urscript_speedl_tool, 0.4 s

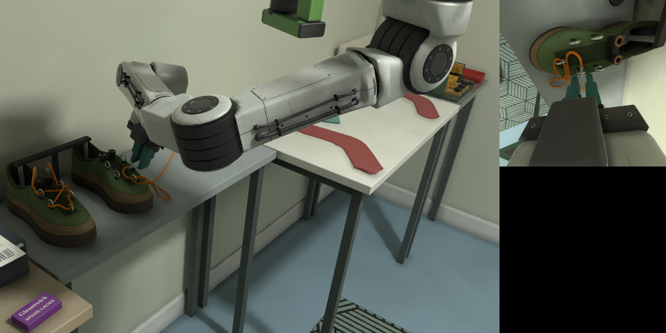R -196 569 1052, -28 94 20, -77 -34 54, 15. Camera 664, 5 47 88, 99 -10 0

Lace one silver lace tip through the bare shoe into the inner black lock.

speedl(in_tool([0.001, -0.002, 0.013, 0.00, 0.00, 0.00]), a=5)
rq_move(255)
